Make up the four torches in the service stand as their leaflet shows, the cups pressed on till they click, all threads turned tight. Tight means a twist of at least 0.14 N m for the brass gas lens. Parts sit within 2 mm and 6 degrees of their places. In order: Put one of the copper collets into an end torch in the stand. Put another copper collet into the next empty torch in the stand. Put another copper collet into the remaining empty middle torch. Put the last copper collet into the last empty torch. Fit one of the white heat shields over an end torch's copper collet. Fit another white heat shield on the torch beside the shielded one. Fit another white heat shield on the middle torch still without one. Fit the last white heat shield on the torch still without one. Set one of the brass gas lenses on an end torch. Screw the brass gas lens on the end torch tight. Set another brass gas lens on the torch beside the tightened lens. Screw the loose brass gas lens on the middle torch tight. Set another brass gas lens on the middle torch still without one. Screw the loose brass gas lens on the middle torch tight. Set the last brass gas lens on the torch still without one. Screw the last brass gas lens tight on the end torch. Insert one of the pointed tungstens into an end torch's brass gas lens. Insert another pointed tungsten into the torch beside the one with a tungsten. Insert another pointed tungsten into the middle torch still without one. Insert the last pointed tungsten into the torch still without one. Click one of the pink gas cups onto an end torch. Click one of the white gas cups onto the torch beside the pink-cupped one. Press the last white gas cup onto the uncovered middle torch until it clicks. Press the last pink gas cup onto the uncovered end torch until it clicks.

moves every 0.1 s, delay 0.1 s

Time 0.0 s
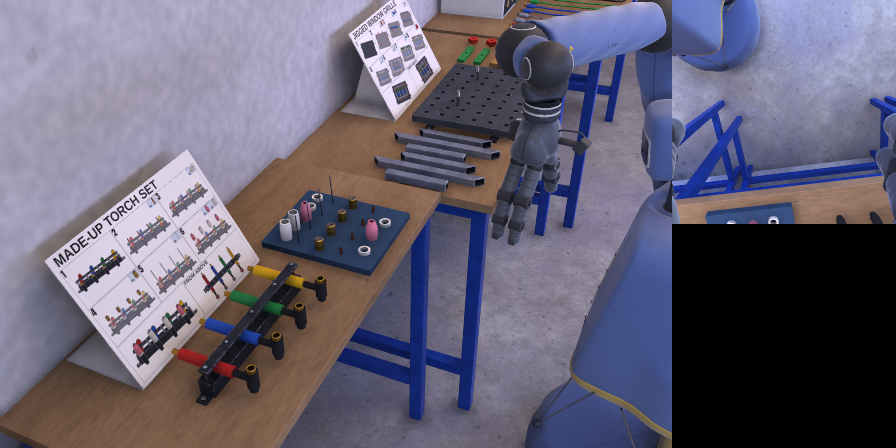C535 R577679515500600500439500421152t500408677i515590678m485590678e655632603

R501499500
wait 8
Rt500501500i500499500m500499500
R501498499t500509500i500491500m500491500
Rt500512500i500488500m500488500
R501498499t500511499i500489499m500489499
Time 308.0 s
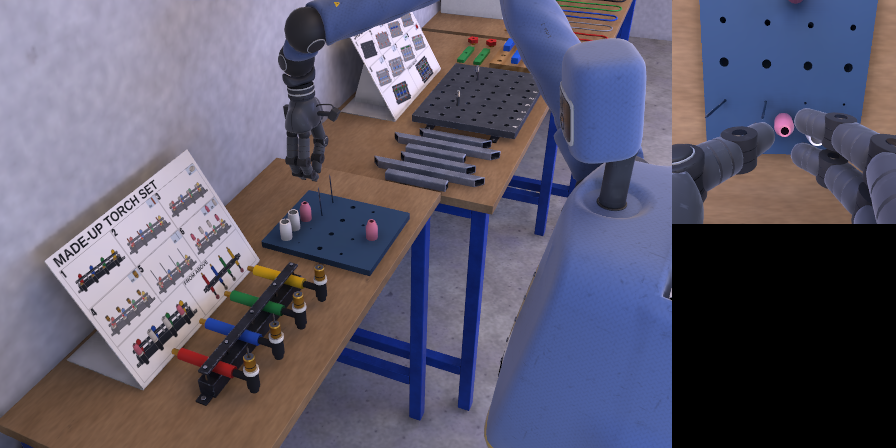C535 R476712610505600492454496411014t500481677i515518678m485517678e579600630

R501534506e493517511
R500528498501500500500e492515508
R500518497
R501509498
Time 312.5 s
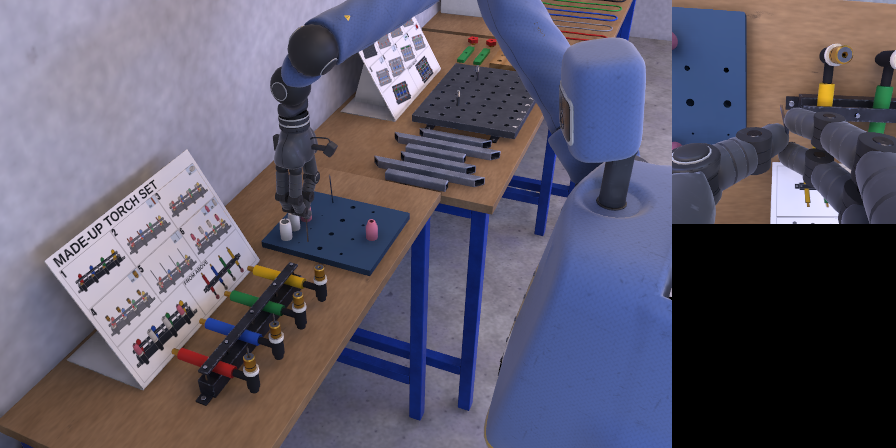C535 R472703559500600494455495411000t500492676i515510678m485506678e564595619

R494484446e479494478
R494485447e479493477
R494485447499500500500e479493477
R495487450498500500500e480495478
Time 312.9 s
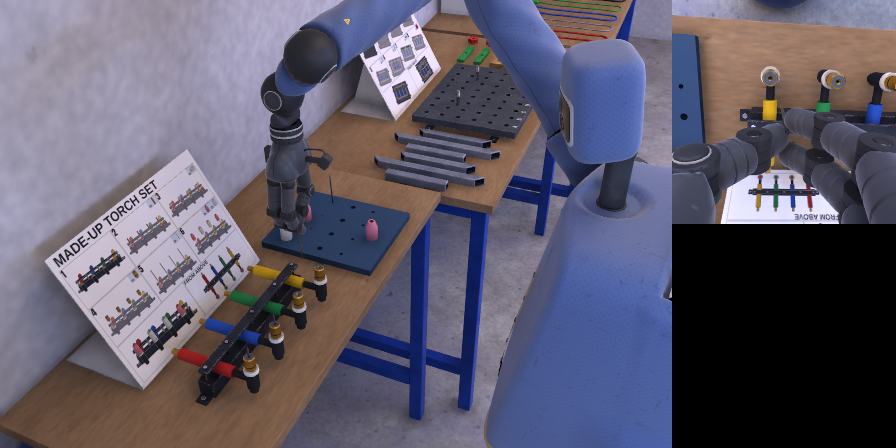C535 R470696534500600494455495411000t500492676i515510678m485506678e556591607

R496499462
R498511477
R499515490
R500512497
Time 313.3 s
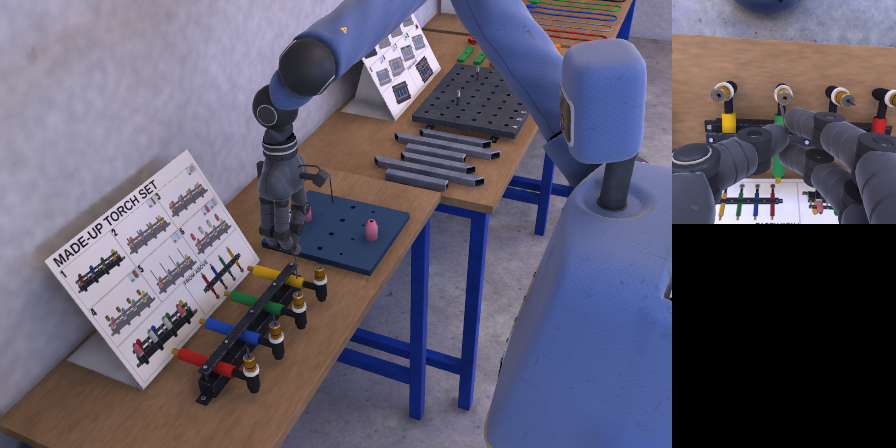C535 R468695517501600493455494411000t500492676i515510678m485506678e548591600

R501509498
R501507498
R500504498
R500501499
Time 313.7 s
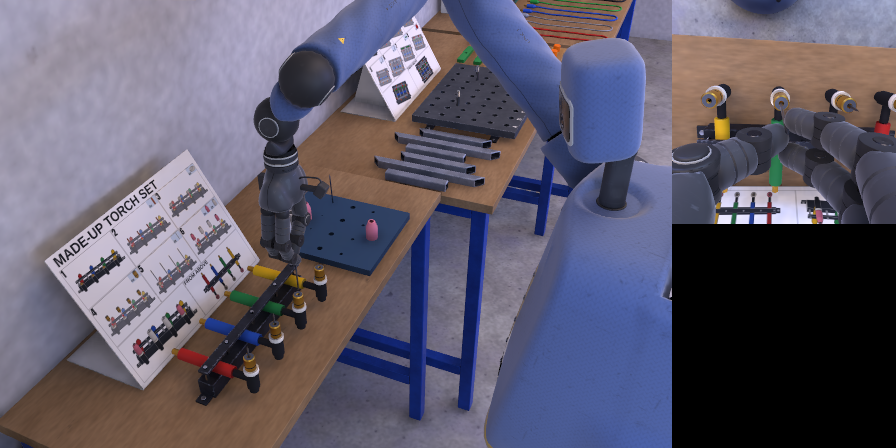C535 R468700517501600492455493411000t500492676i515510678m485506678e546593601

hold
hold
hold
R500503498
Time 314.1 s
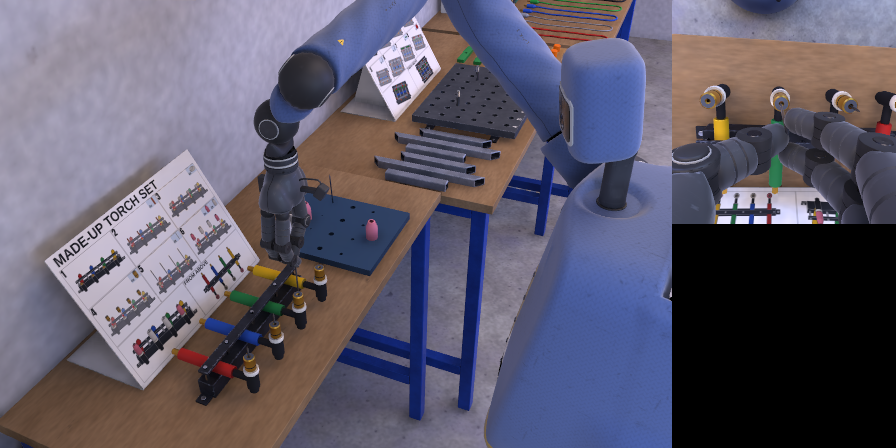C535 R468700517501600492455493411000t500492676i515510678m485506678e545594601

R500506498
R500507498
R500505498
hold
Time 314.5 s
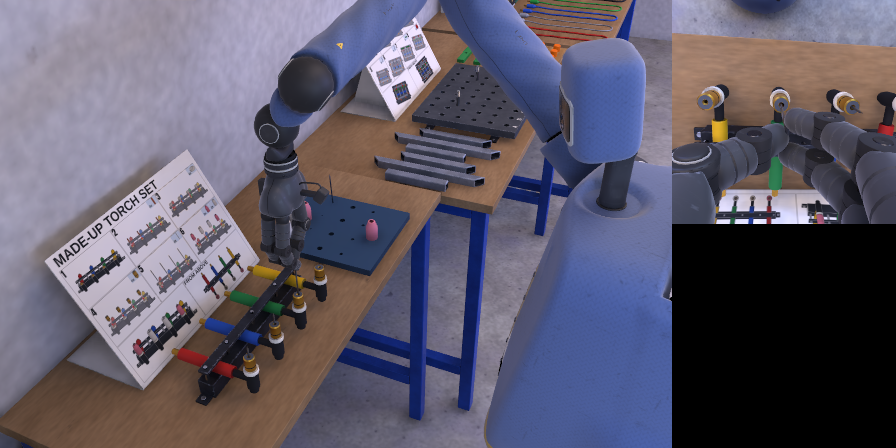C535 R468703517501600492455493411000t500492676i515510678m485506678e544595601

R501500499
hold
hold
hold
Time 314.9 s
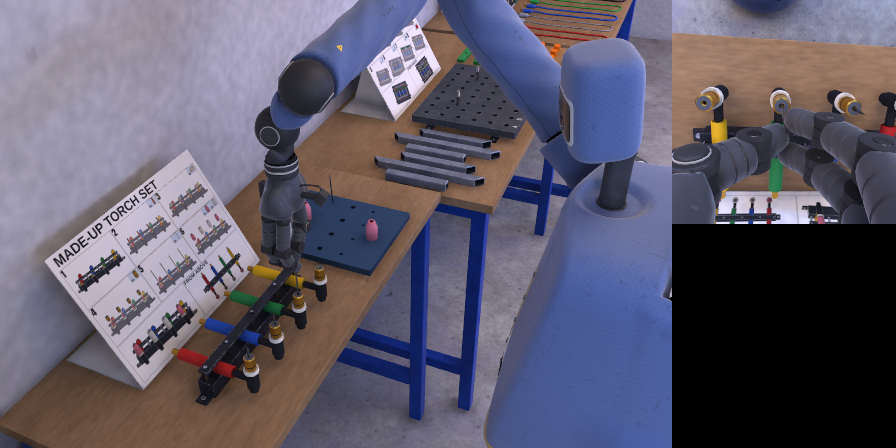C535 R468703517500600492455493411000t500492676i515510678m485506678e544595602

R500499498
R500501498
R500508498
R501515498e494507501
R500520499e493509502
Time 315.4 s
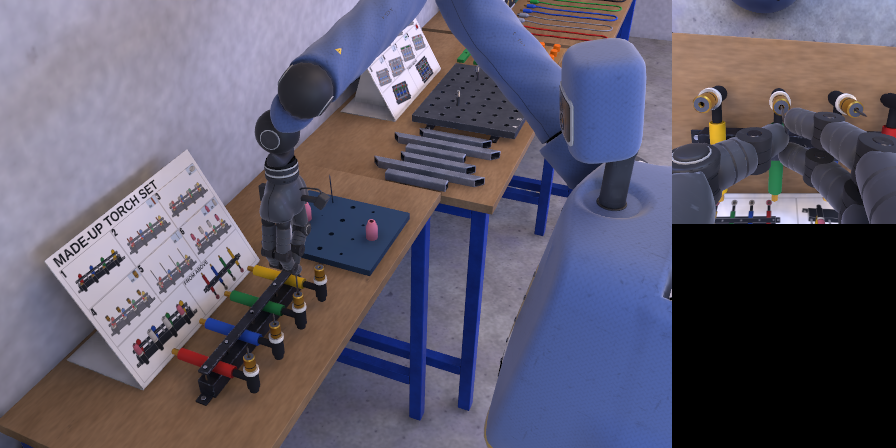C535 R468706517501600492455493411000t500492676i515510678m485506678e543596602

R500521498
R501522498
R501521499
R501516499i500497499
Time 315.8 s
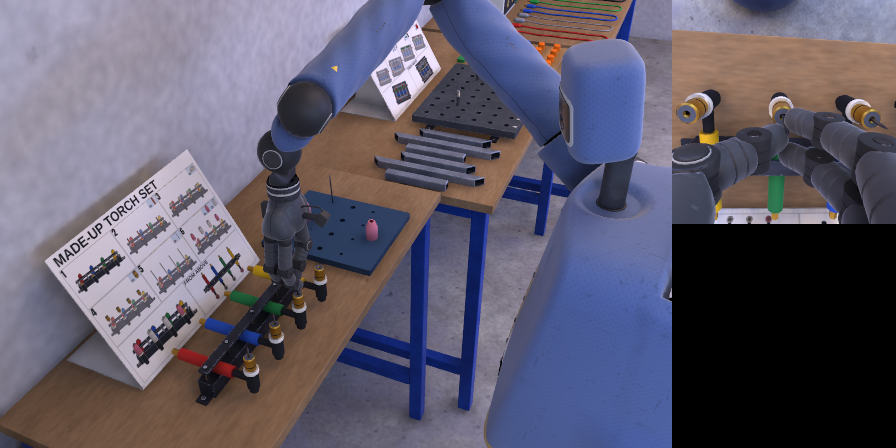C535 R468716517501600492455493411000t500492676i515510678m485506678e540601603

R500510498t500501500i500498499
R500504498i500499500m500499500
Rt500499500i500501500m500501500
Rt500498500i500503500m500502500
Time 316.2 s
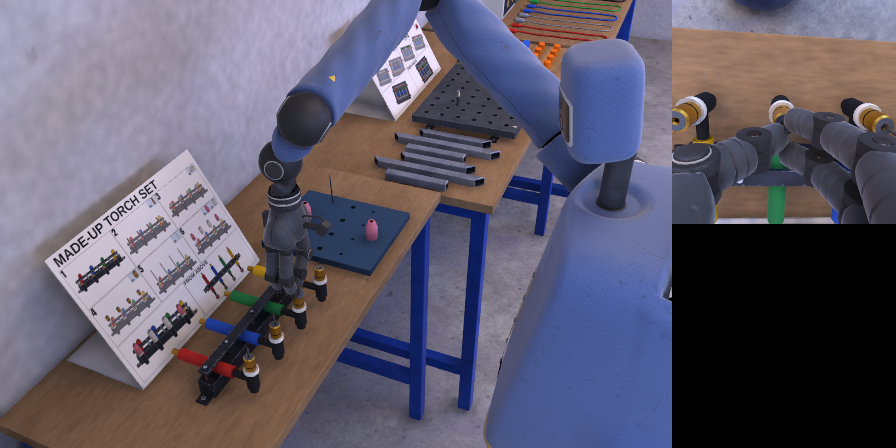C535 R468720517501600492455493411000t500492677i515510678m485507678e538604604

Rt500496500i500504500m500504500
Rt500495500i500505500m500505500
R500497498t500491500i500507500m500509500
R500490499i500504500
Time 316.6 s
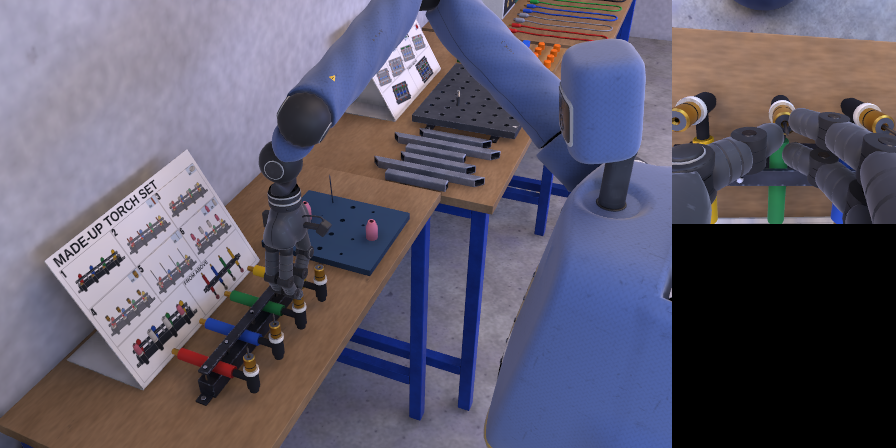C535 R468720517501600492455493411002t500487677i515514678m485511678e538604604

R501482499e507490497
R501476499i500501500
R501475502
R503478516
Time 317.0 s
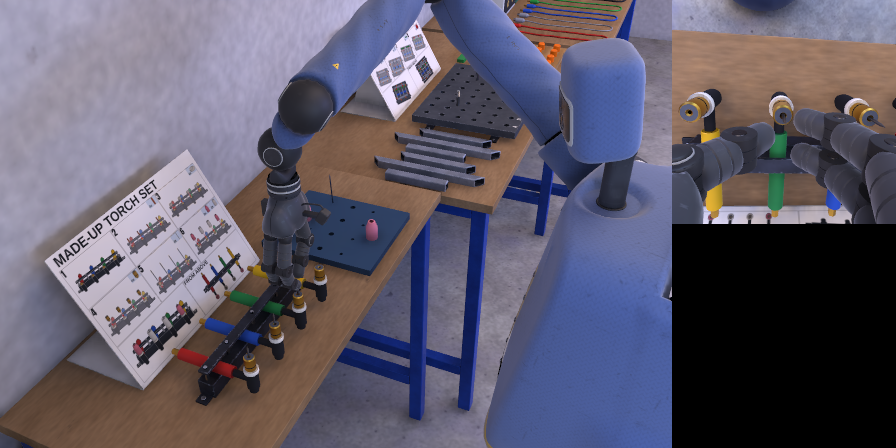C535 R468712517500600492455493411013t500481677i515517678m485517678e540600603

R505484533e523494515
R508491546500500499500e527497521
R509497551e527502524
R509500552501500499500e526505524
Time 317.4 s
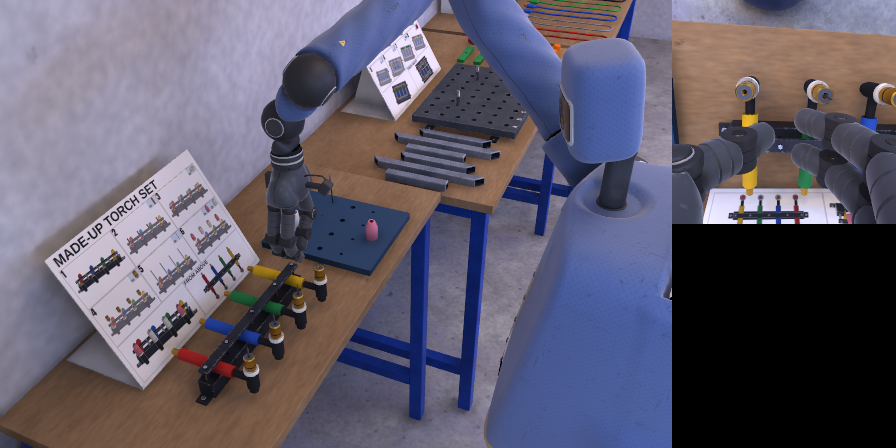C535 R470706529501600492455493411014t500481677i515518678m485517678e550597609

R509500552e526505522
R509500552501501499500e526504521
R509500553e525504519
R509500553501500499500e524504518
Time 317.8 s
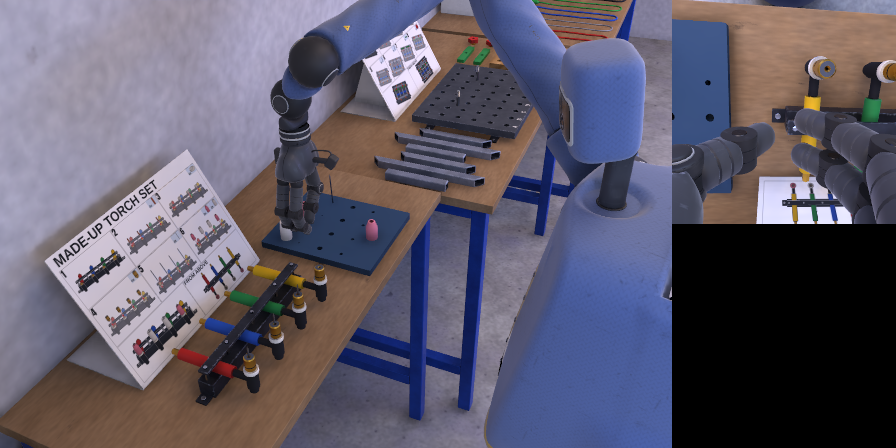C535 R473707555502600492454494411014t500481677i515518678m485517678e562599620

R509500553501500499500e522505516
R508500553e521505514
R509501552502501499500e520505513
R509500552e519504511
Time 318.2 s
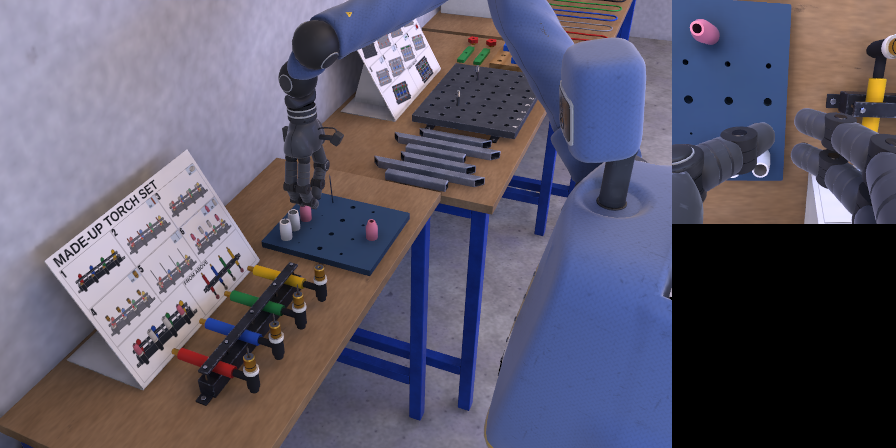C535 R476708579503600492454494411014t500481677i515518678m485517678e573601628

R509500552501500499500e517504510
R508500553501500499500e515505509
R508500553e513505509
R509500552502500499500e512505508
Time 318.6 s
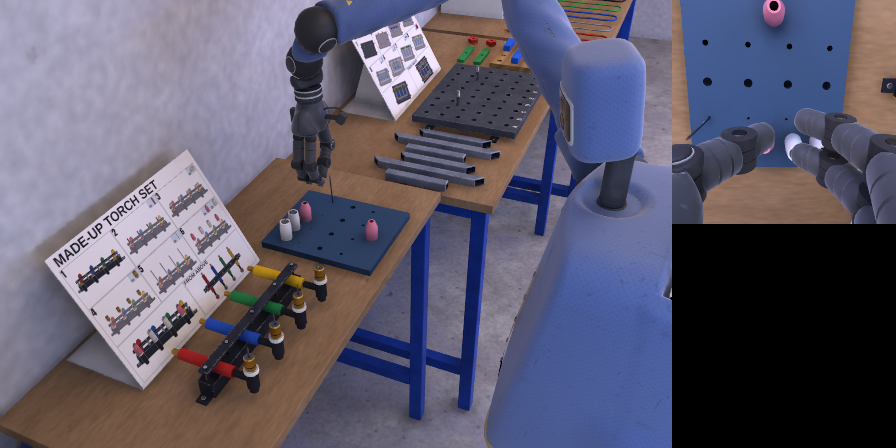C535 R479708602504600492454495412014t500481677i515518678m485517678e582602633

R509502551e509505507
R507511546e505509508
R506521538
R504531521
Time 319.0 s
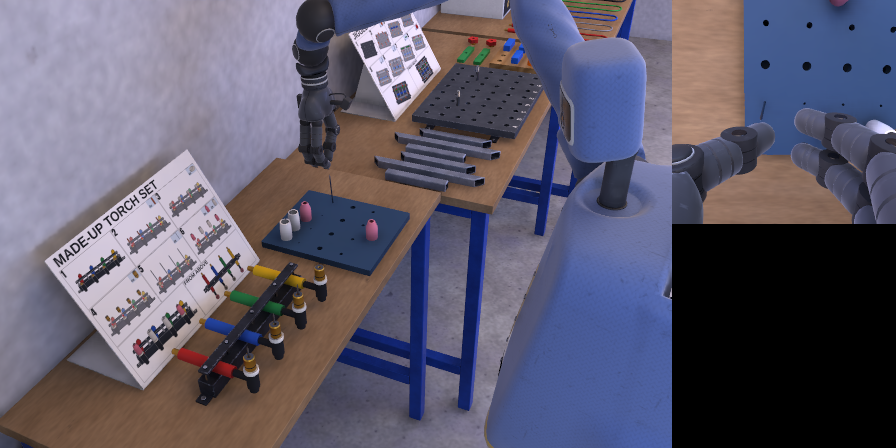C535 R482712624505600492454495411014t500481677i515518678m485517678e587605637

R501534506501501499500
R499528498
R500519497501500500500e495510505
R501509498
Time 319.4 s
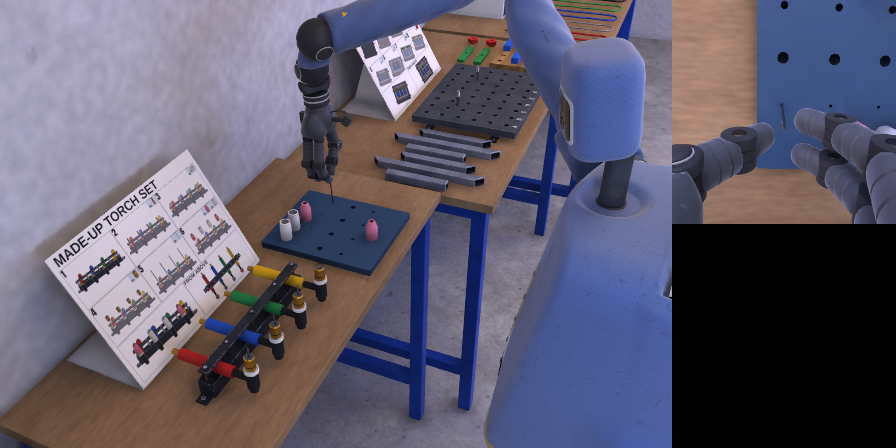C535 R482725628506600493453497412014t500481677i515518678m485517678e585612641

R501504498
hold
hold
hold
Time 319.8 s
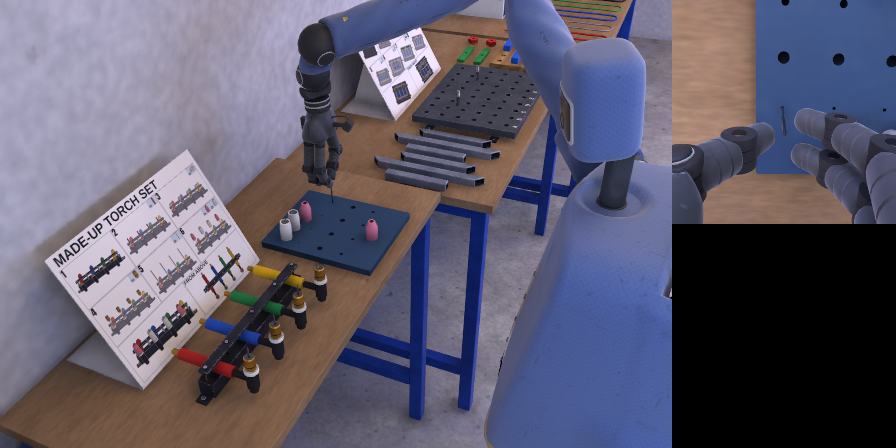C535 R483727627506600493453497412014t500481677i515518678m485517678e585613642

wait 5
R499498499
Rt500505500i500496500m500496500
Ri500495500
Rt500505500m500496500
Rt500505500i500495500m500495500
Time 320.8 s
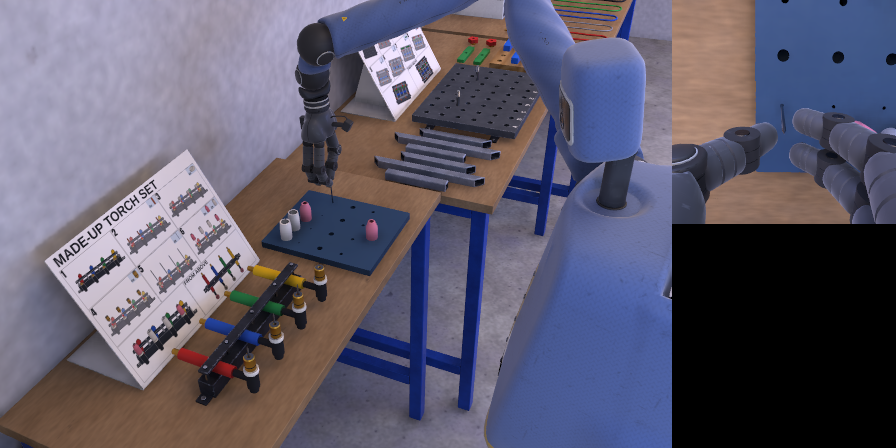C535 R482727628506600493453497412008t500484677i515515678m485515678e584613642

Rt500505500i500495500
Rt500505500i500495500m500495500
Rt500501500i500499500m500499500
Rt500503499i500498499m500498499
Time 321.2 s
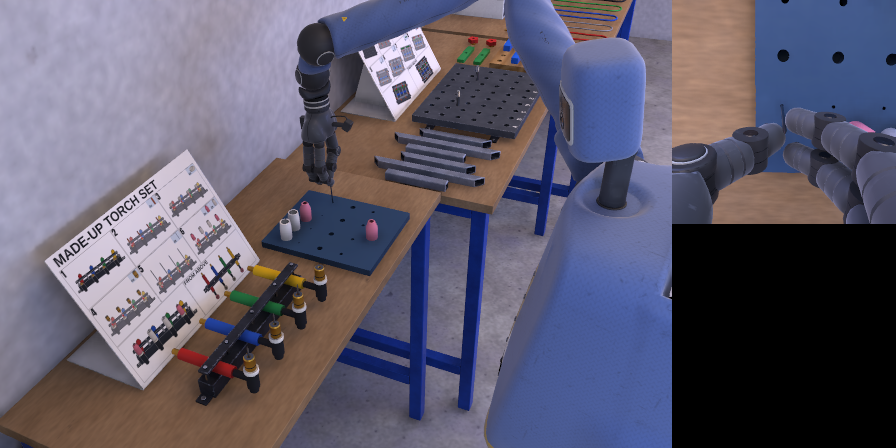C535 R482727628506600493453497412000t500490677i515510678m485510678e584613642

hold
R502498498501500502500t500503499m500498500
R504497497502500504500m500499500
R504494498502500504500i500498499
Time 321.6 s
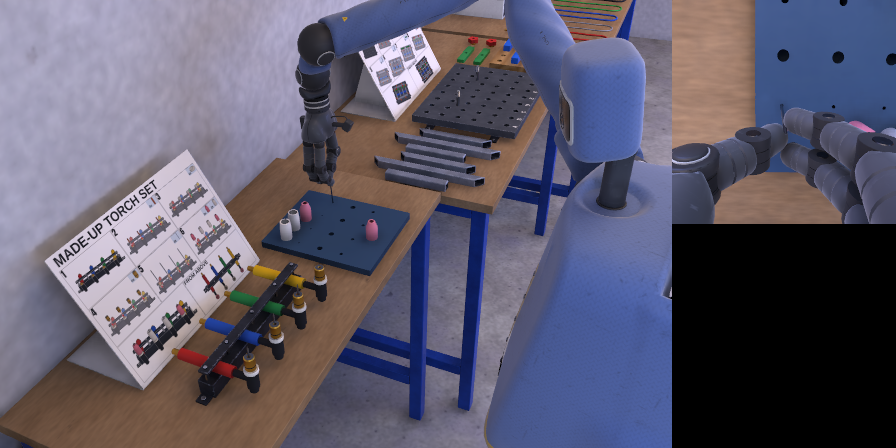C535 R482727627505600494453497412000t500492676i515509678m485508677e585613642

R502493498
R500494498500500501500
hold
hold
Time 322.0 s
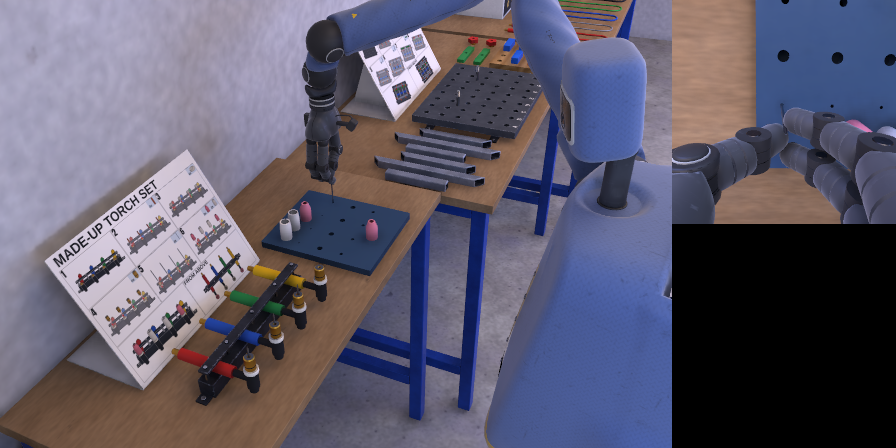C535 R483725627501600495453496412000t500492676i515509678m485508677e589613643

hold
R501493499
R500487498
R499480492
R499477484e499488492
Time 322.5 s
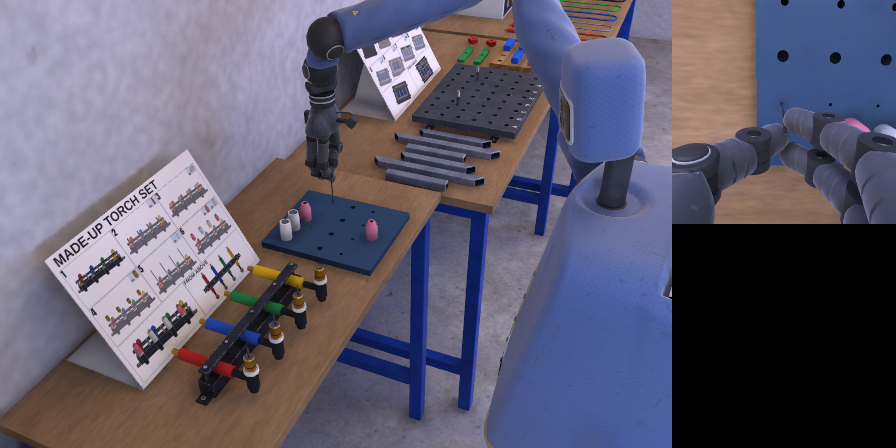C535 R483723627500600495453496412000t500492676i515509678m485508677e590612643

R498478470
R496481457
R495483450
R496484450499499500500e489490490
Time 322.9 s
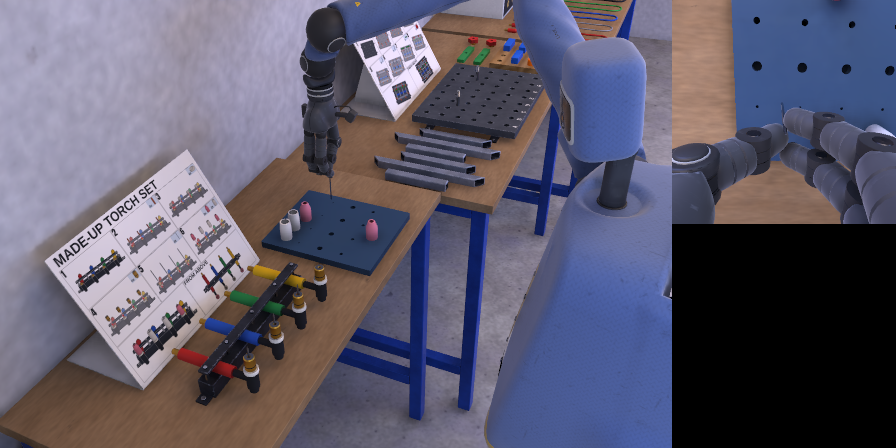C535 R483715616500600495453496412000t500492676i515509678m485508677e589607639

R496484449e489489489
R496484448e487491488
R496483448e486492488
R496483449e486491488
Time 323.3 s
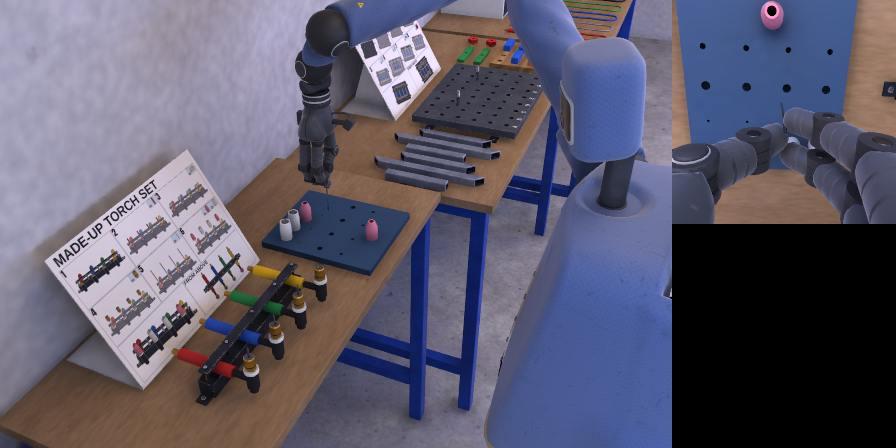C535 R481708594500600495454496411000t500492676i515509678m485508677e584602633

R496483449498500500500e485491487
R495484449e484492487
R495484448498499500500e483492486
R496484448e482492485
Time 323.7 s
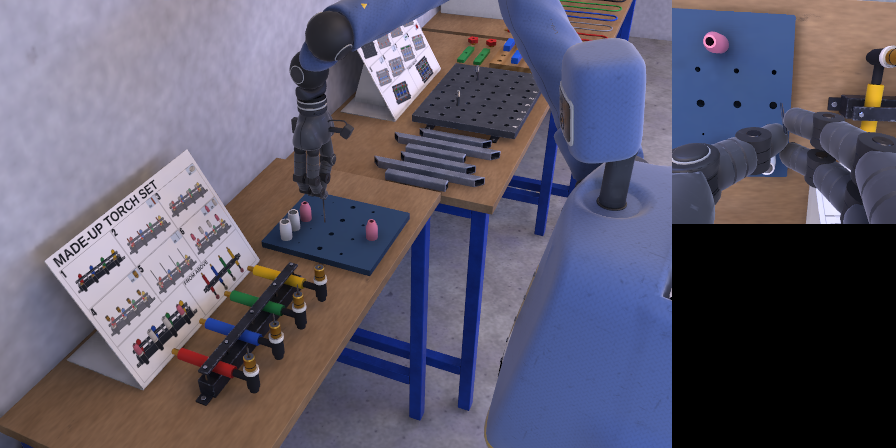C535 R480702573500600494454495411000t500492676i515509678m485508677e578597626

R496484449e482492484
R496484449e482492483
R496485450e482493482
R496488453e482495484
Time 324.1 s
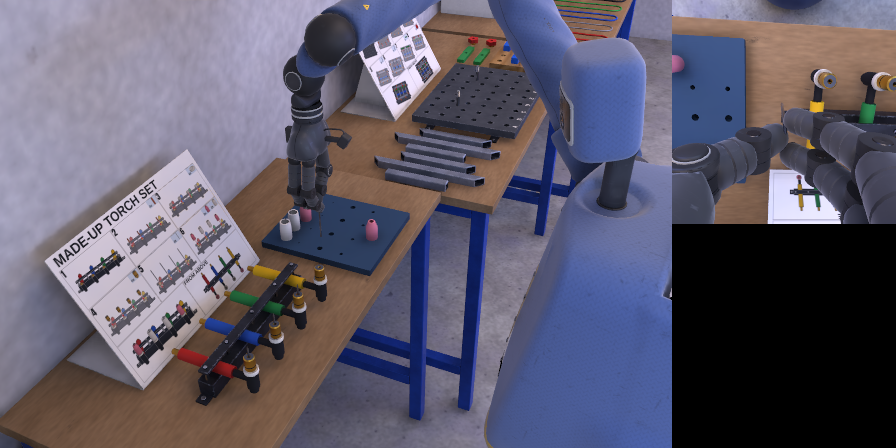C535 R479695551500600494455495411000t500492676i515509678m485508677e570592618

R497500466498499500500e484501492
R498512481
R500515493499500500500
R501511498
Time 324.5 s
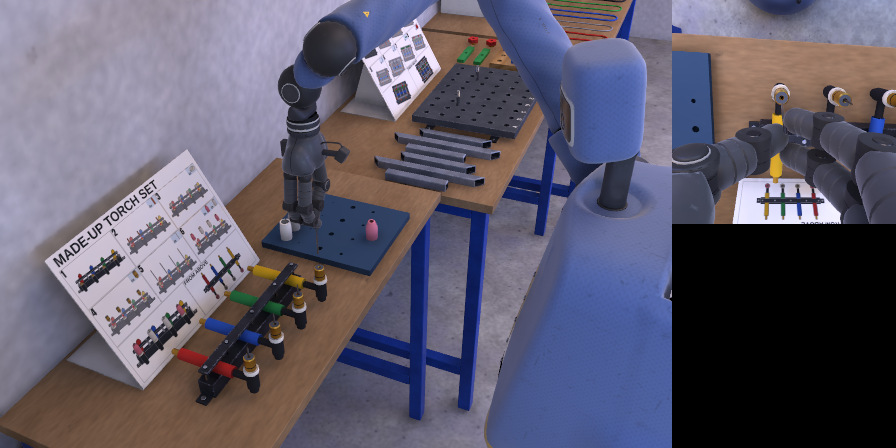C535 R478695537501600493455494411000t500492676i515509678m485508677e563591612

R501508498
R500506498
R500504498
hold
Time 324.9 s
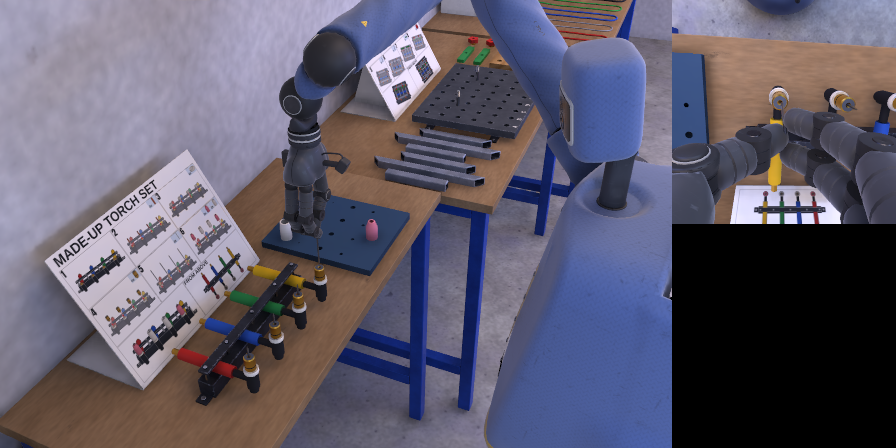C535 R478699537501600493455494411000t500492676i515509678m485508677e561593614

R500500499
hold
hold
hold
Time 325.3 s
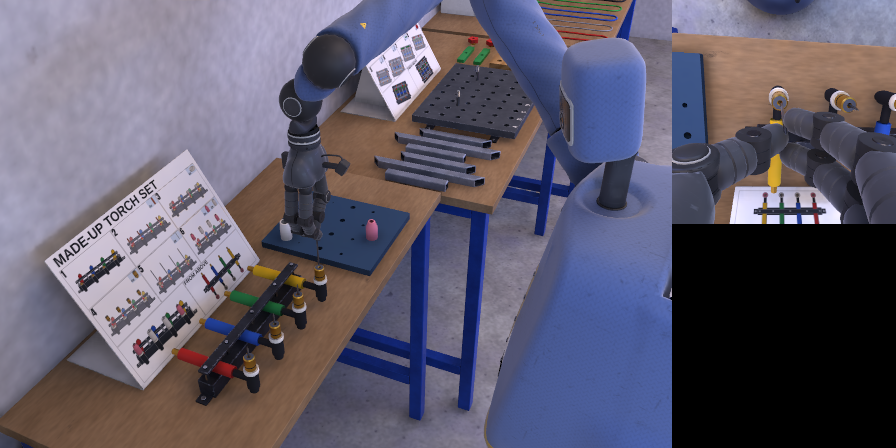C535 R478700537501600492455493411000t500492676i515509678m485508677e561593614

R501502499
R501505500
R501505500
R501504499
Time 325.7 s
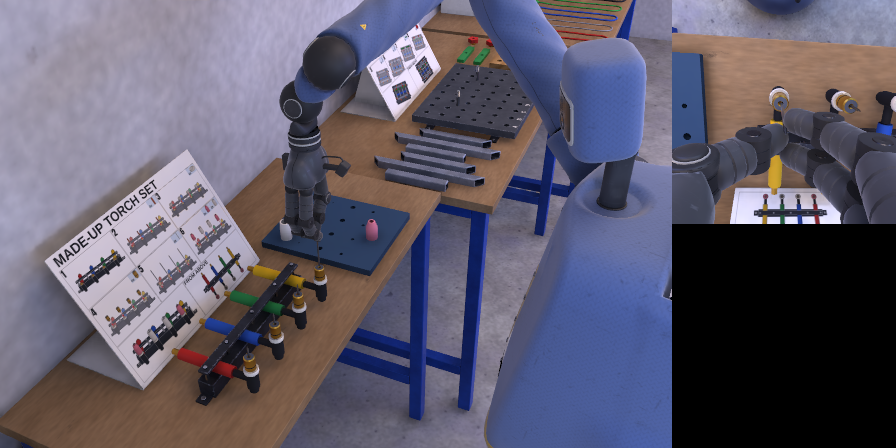C535 R478701537501600492455493411000t500492676i515509678m485508677e560594614

hold
hold
hold
R500508498
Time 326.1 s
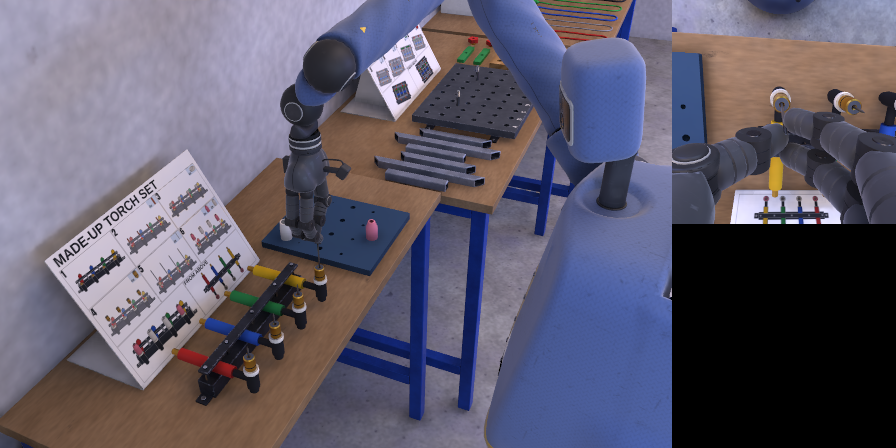C535 R478703537501600492455493411000t500492676i515509678m485508677e560595615

R500517498e493509504
R500522498e492511504
R500521498e492511505
R500520498
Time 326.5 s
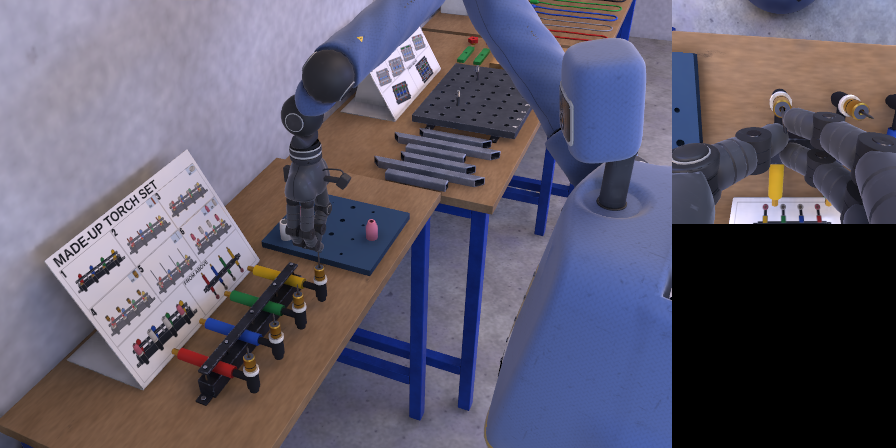C535 R478709537501600492455494411000t500492676i515509678m485508677e558597616

R500520498
R501517499
R500511499i500499500
Rt500501500
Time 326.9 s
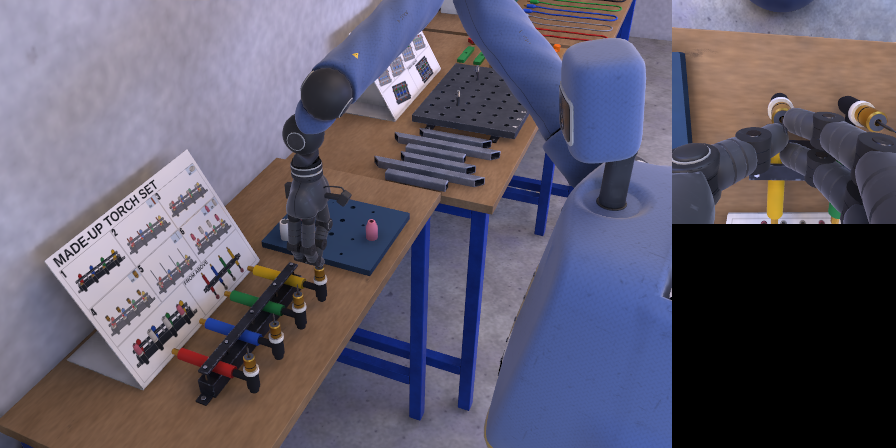C535 R478718537501600492455494411000t500492676i515509678m485508677e554602617

Rt500499500i500501500m500501500
Rt500497500i500502500m500503500
Rt500496500i500504500m500504500
Rt500495500i500505500m500505500
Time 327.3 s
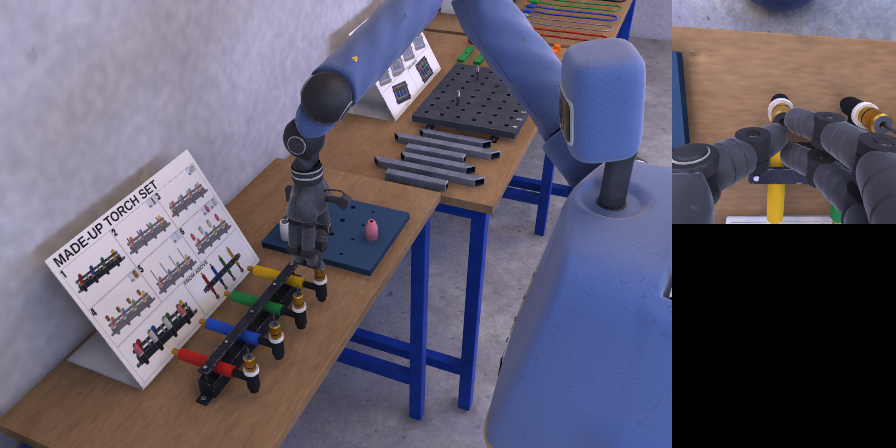C535 R478719537501600492455493411000t500491677i515510678m485508677e553603618

R500497499t500495500
R501491498t500488500i500511500m500511501
R501483498t500487500i500511500m500512501
R501478499e509489496
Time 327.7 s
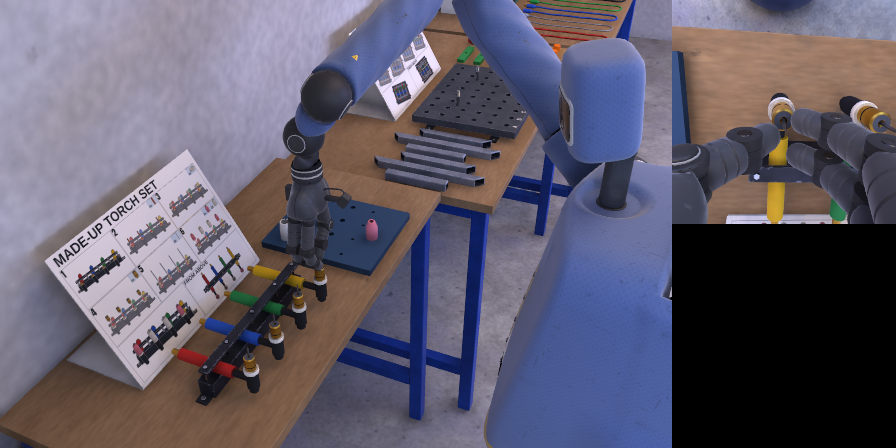C535 R478718537501600492455493411009t500484677i515516678m485514678e554602618

R501477501m500506500e511489497
R507482510e517492504
R515490521501500500500
R521501532502500500500
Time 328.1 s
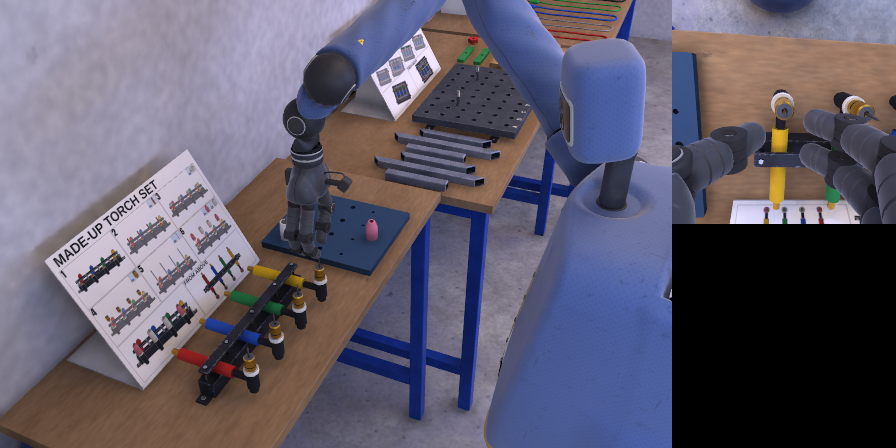C535 R479709539500600492455493411029t500474677i515525678m485525678e559598617

R525511537
R525516539502499500500e529511524
R526517539e530510521
R526516538503499499500e529511521
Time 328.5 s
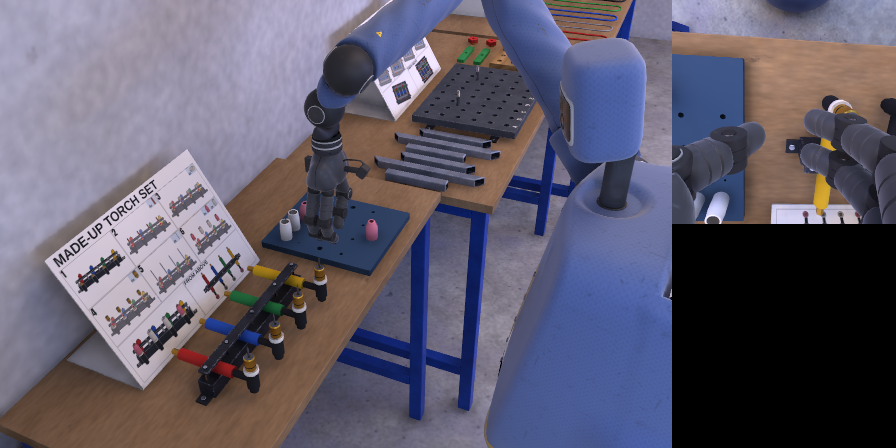C535 R488713555500600494456495411029t500473677i515525678m485525678e572601627

R526516538e529513521
R526516539503500500500e530514521
R525516539503500500500e531514521
R524515535e529514518
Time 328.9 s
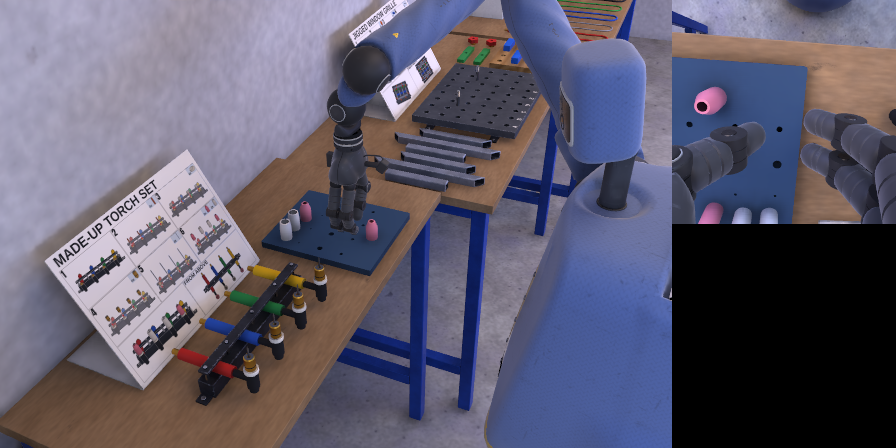C535 R499721572500600497456497410029t500473677i515525678m485525678e585606637

R521513531502500500500e526513515
R516509522
R510505514502500500500
R505502507
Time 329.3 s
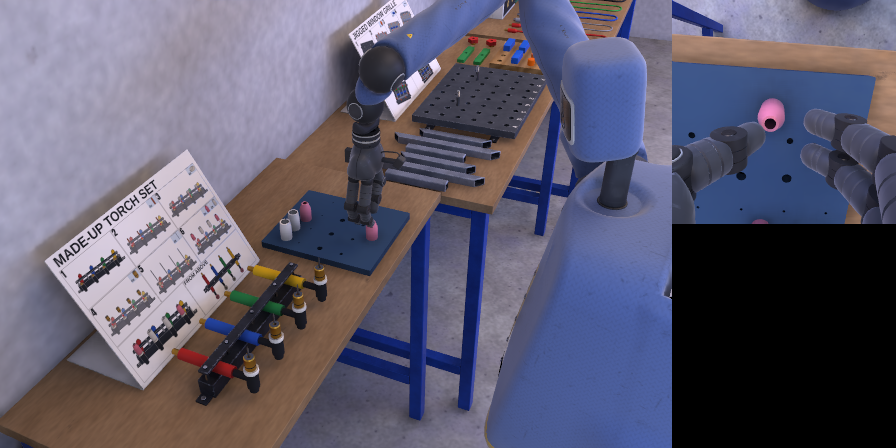C535 R507727586500600498457498410029t500473677i515525678m485525678e596611644

R502500502
R501499500
hold
hold
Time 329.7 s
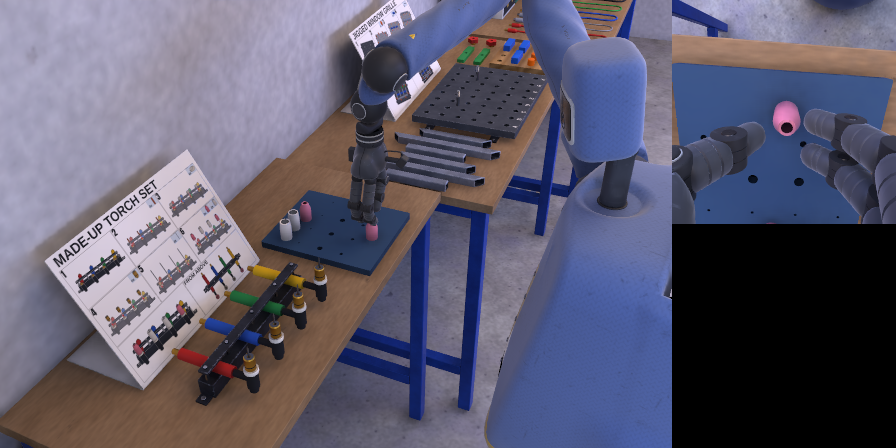C535 R508728588500600500456500410029t500473677i515525678m485525678e598612644

hold
R500506498
R500514498
R500519499
R500520499t500504500i500496500m500496500e493510504
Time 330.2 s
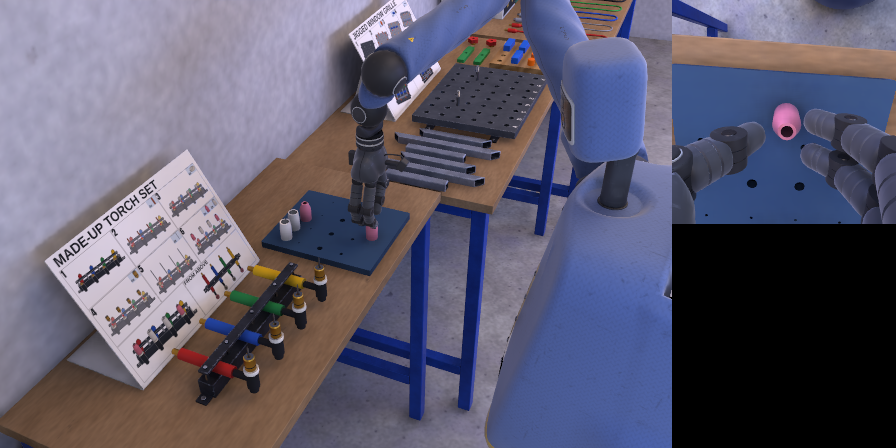C535 R508731588500600500456500410029t500473677i515525678m485525678e596613645

R501516499t500505500i500495500m500495500e495508503
R501510498t500505500m500495500
R501505498t500505500i500495500m500495500
R500502499t500499500i500495500m500495500
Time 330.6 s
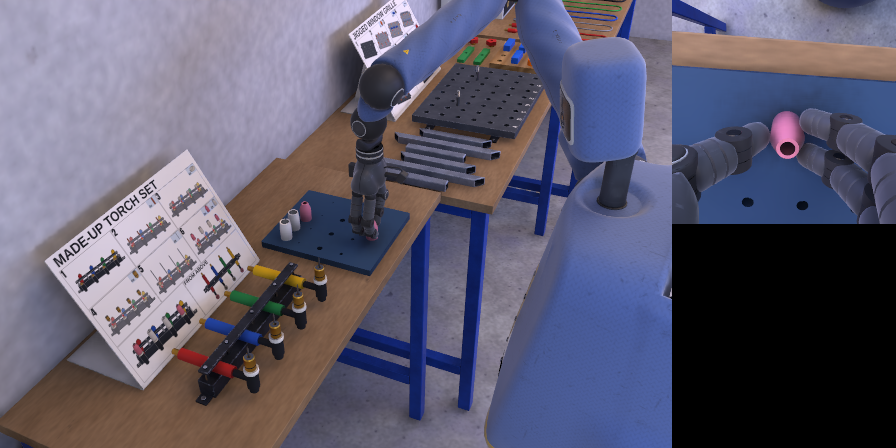C535 R508738588500600500456500410021t500478677i515521678m485521678e594616646

R500500499t500501500i500499500m500499500
Rt500509497i500494498m500494498
Rt500519492i500489495m500488495
Rt500525489i500483493m500483493
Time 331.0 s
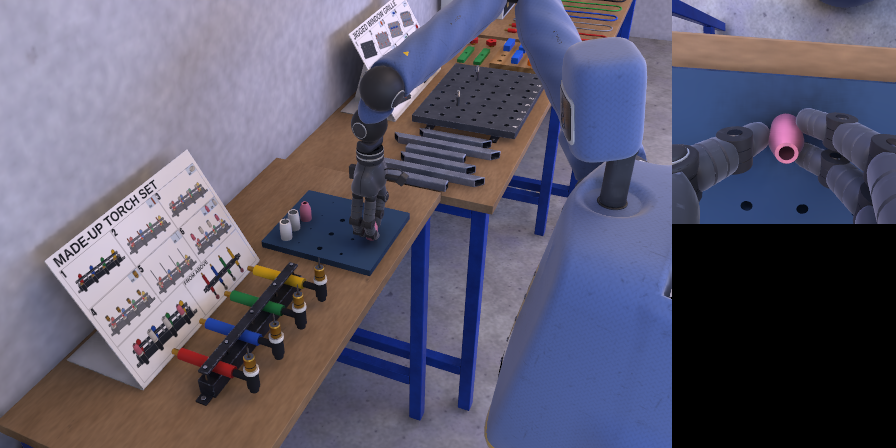C535 R508739588500600500456500410018t500478677i515519678m485519678e594617647

Rm500482492
hold
R500498498i500483493
R500493498
